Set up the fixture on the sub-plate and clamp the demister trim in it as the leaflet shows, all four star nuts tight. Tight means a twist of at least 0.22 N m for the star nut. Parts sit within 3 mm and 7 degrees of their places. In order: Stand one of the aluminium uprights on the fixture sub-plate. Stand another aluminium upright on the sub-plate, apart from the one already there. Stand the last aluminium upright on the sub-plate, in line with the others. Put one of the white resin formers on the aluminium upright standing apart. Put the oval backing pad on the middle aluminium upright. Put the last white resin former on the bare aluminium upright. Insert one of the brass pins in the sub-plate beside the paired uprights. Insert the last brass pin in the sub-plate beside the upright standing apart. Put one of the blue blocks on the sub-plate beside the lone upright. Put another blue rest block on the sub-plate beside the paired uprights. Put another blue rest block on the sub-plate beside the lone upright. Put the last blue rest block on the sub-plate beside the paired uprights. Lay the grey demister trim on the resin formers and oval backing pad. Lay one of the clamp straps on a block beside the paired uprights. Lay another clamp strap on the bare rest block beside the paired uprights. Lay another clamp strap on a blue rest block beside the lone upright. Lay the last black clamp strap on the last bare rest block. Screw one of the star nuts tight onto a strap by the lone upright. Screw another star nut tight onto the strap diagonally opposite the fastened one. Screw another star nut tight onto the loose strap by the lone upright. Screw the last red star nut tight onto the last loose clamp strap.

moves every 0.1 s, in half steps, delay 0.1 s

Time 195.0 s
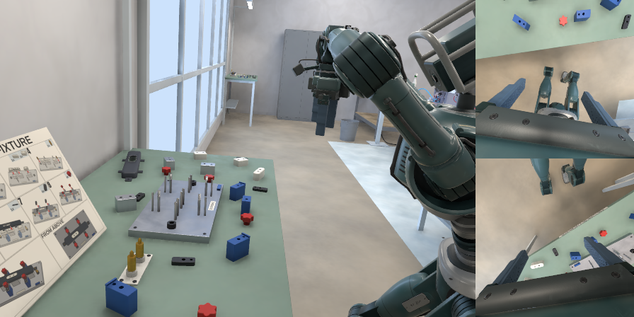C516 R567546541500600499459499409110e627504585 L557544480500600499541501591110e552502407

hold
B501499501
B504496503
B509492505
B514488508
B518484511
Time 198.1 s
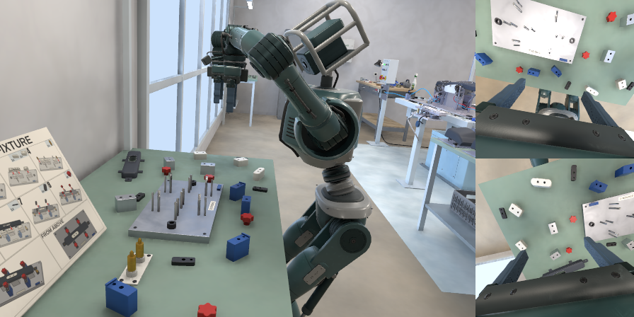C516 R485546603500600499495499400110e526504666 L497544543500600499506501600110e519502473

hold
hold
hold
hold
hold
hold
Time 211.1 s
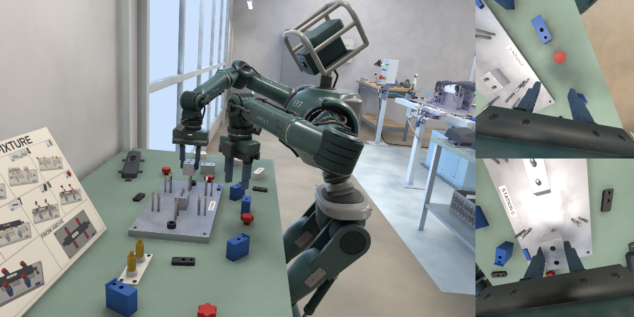C516 R468595543500600499400501505036e503522608 L505588490500600499569499427054e554546435

R505508497
R502508500
R500508500
R500512500
R502528500
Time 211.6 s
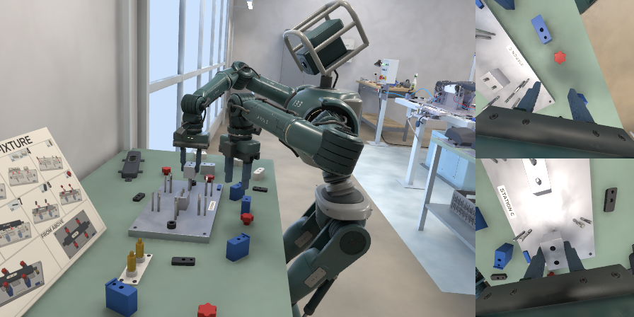C516 R468598543500600499400501506036e503523608 L505588490500600499569499427054e554546435

R502542500
R500550500
R500548500e487538501
R500534500
R500516500
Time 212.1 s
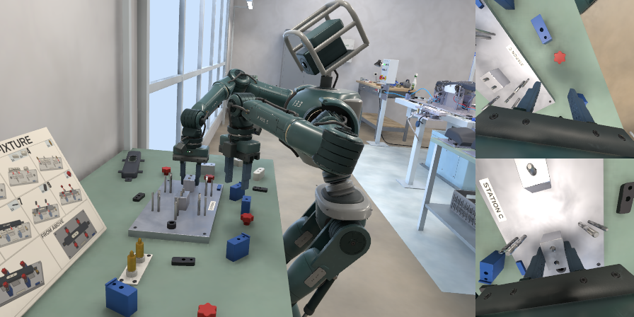C516 R469610543501600500400501506036e500530607 L505588490500600499569499427054e554546435

R500506500
hold
hold
R500502500500500500512
hold
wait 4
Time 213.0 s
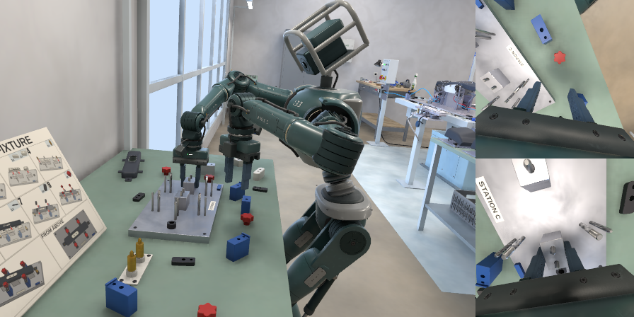C516 R469611543501600500400501506038e500531607 L505588490500600499569499427054e554546435

hold
hold
R500488500
R500466500
R501436504
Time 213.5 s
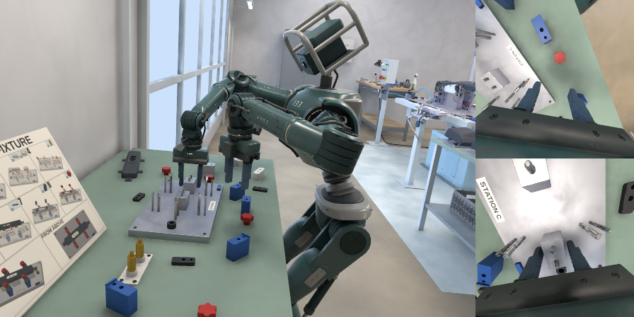C516 R469609543501600500400501506048e500531607 L505588490500600499569499427054e554546435

R504410509500502500500
R512410528500506500510
R522432555500512500500
R532460580500518498500 L499498506
R541482601500522498500 L496496517500502500500
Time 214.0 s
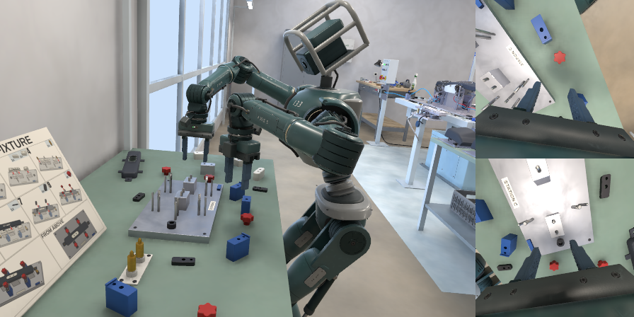C516 R472589552500600499401500513058e503518616 L505588490500600499569499427054e554546435

R545498610500522498500e528458606 L490496541500508500500
R547502612500524498500e537462604 L485498570500514500500
R546502614500524498500e543472603 L482498592500518500500e411422542
R546502614500524498500e549480604 L478498608500520498500e399416562
R547502612500524498500e556486600 L474500613500520500500e394428579
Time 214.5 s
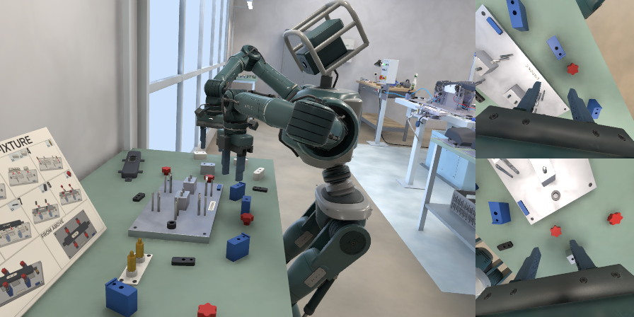C516 R484588583500600499406500534058e511507645 L501587507500600499559499420054e540533440

R547502612500524500500e565492598 L474504615502520500500e400444589
R547500612500524500500e570508603 L474506615502520500500e406456599
R547500612500524498500e570536612 L474510617502522500500e413470604
R547504612500524498500e575564615 L474518617502522500500e422486609
R547504612502526499500e585582609 L474524617502522500500e431498613
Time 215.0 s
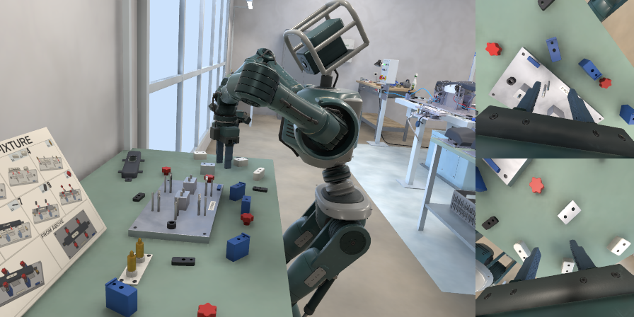C516 R496588614500600499416500555058e529508675 L493589539501600498542498409054e512518466

R547502612502526499500e596596597 L474528617502522500500e439508615
R544502614502524499500e606598581 L474530617501520502500e449516615
R544502614502524499500e614594563 L471530619501520502500e459522616
R543502611502524499500e613594542 L472528617502522500500e469528612
R541502603502522499500 L472530617502522500500e478532614
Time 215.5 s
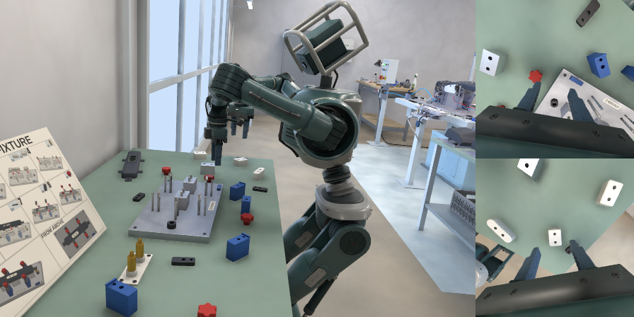C516 R508588645499600499431500573058e557534700 L486597572500600498523498403054e496521498

R534502587500518498500 L472530617501522502500
R524502561500514498500 L473526611501520502500
R512502534 L475522601501518502500
R503500513502502499500 L479518579501516502500e512530579
L484512550501510502500e510516550
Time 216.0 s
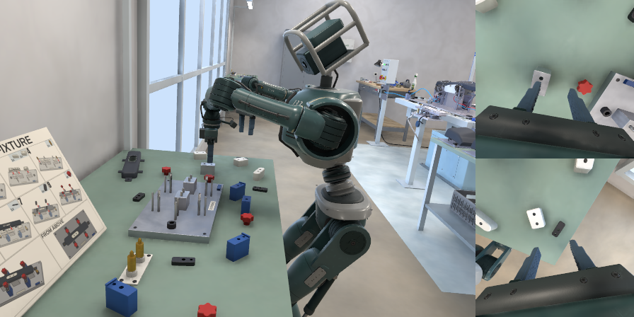C516 R515588662500600499441501581058e576552703 L479605601500600498504498400054e493532528

L490504524501504502500
R500500500 L496500509
L498500501
hold
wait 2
L500532502
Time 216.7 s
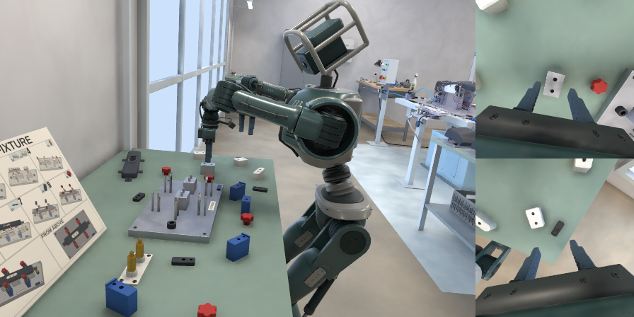C516 R515588663500600499441501581058e576552703 L478606606499600499500499400054e495534536

L499560504
L499552504
L500528502500502500460
L500512500500502500460
L500504500500500500460
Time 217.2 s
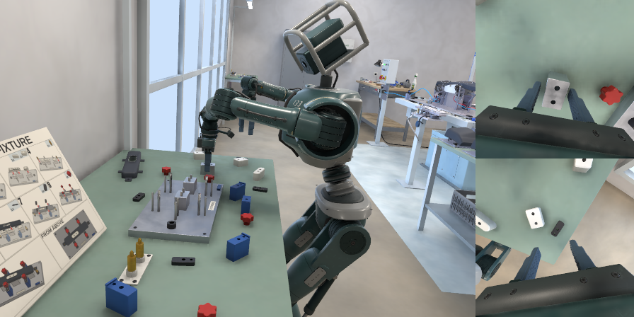C516 R515588663500600499441501581058e576552703 L478616607500600499500499400052e494541537

L500500500500500500460
L500500500500500500464
hold
L500498500
L500492500
L500480500e502482499
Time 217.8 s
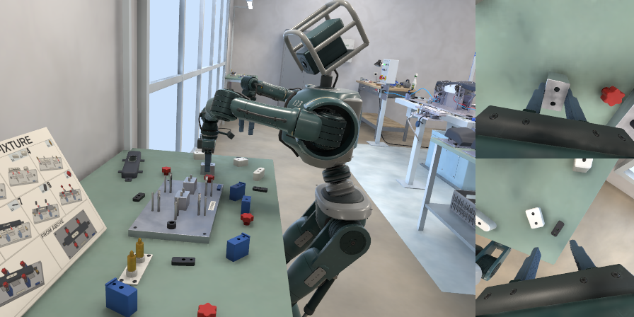C516 R515588663500600499441501581058e576552703 L478616607500600499500499400036e494541537

L499460498e503470495
R500500498 L498444491500496500500
R497498485 L497436470500488500500
R493498468 L493434443500480500500
R489510444 L490436413500468498500e494446414
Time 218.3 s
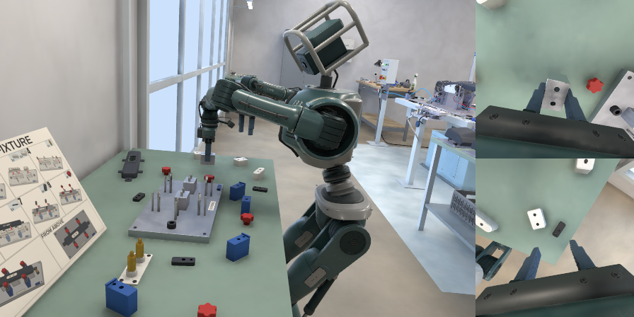C516 R515588660500600499441501581058e575551703 L477603602499600499506499400036e494533533

R485532426 L487438392500460498500e498446397
R488566431 L486450381500456500500e505456388
R492590449e448492494 L486466381499454498500e512468390
R496582472 L486482379499454498500e518480393
R500556492 L486494379498454500500e523488397
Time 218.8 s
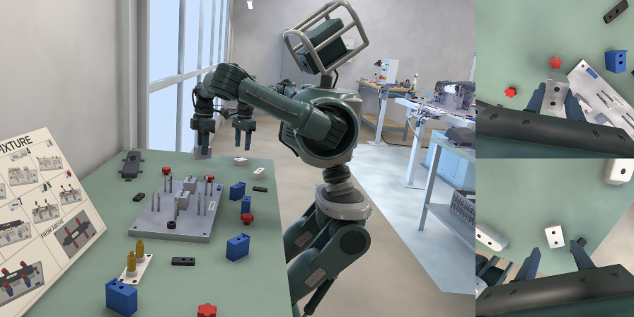C516 R511603644501600500441500581058e561542702 L474590572500600500544500410036e495521505

R502528499 L485498377498454500500e531492398
R502508500 L484498379500454500500e536498404
L484500379500454498500e542502405
L484500379499456498500e544506412
L486500381498456500500e549510419
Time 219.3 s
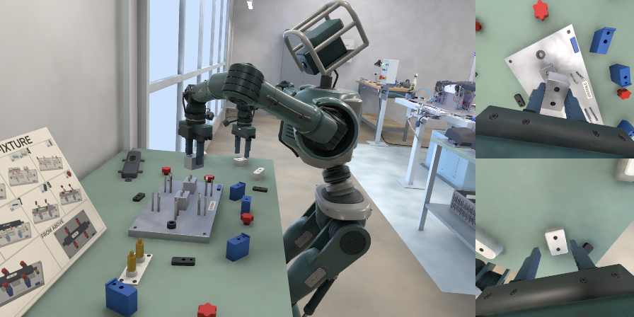C516 R511609644500600500441500581058e559543702 L470590538500600500578500437036e504519477

L484500379498454500500e554512421
L484500381500454500500e554516429
L485502383500456500500e552520437
L486514389498460500500
L487524400498462500500e538540454
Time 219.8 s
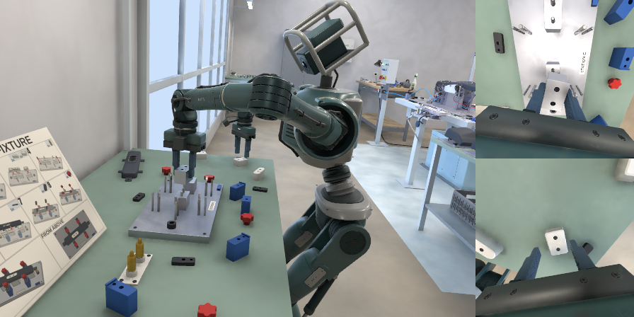C516 R512609644500600500441500581058e559543702 L467591505501600500597499476036e519524456

L492524432498474500500e524536469
L495518462498486500500
L496508481500492502500
L498504491500496502500
L499500496
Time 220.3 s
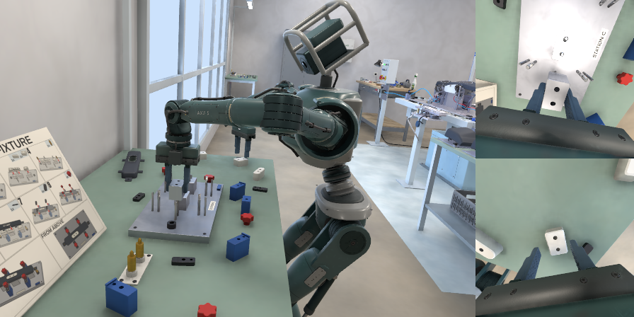C516 R511609644500600500441500581058e559543702 L465596491500600499600499494036e525531448

hold
hold
hold
L500504500
L500510500
L500512500
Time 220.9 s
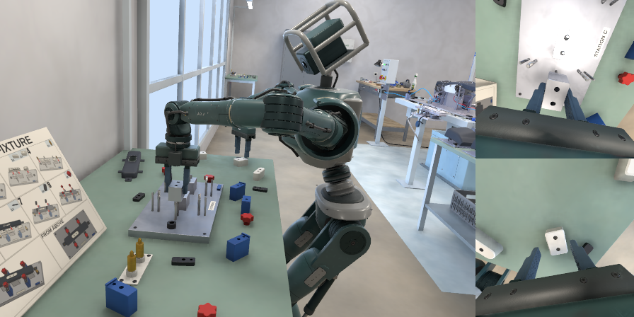C516 R512609644500600500441500581058e559543702 L465597491500600499600499494036e525531448

L500512500
L502528500
L502544500
L500552500
L500548500e492526500
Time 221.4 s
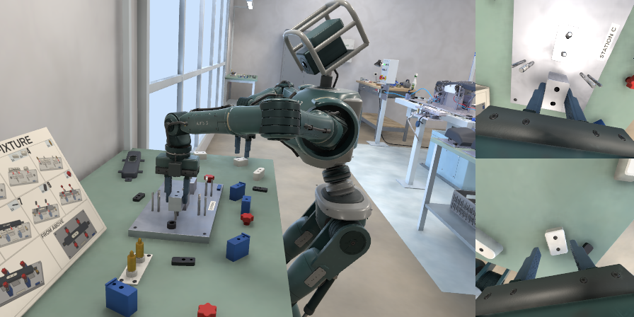C516 R511609644500600500441500581058e559543702 L465605491501600499600499494036e524534448

R500500500 L500534500
L500518500500500500500
L500506500
hold
hold
R497530503 L500502500500500500512
